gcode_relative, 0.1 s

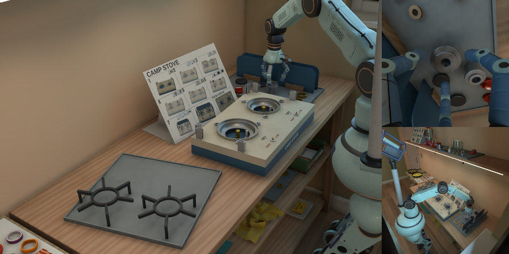R 517 -367 895, 0 0 -100, 78 62 0, 69, tips 0 -43 146, 37 21 146, -37 21 146. Base. Camera -259 1364 1714, 51 -71 -49, -82 -57 -4

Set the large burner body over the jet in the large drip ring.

G91 G1 X0.9 Y-0.1 Z-6.9 A0.0 B0.0 C0.0 S63.3
M100 (thumb) 0.0 4.2 0.8
M100 (index) -4.4 -2.1 0.0
M100 (middle) 4.9 -2.9 0.2
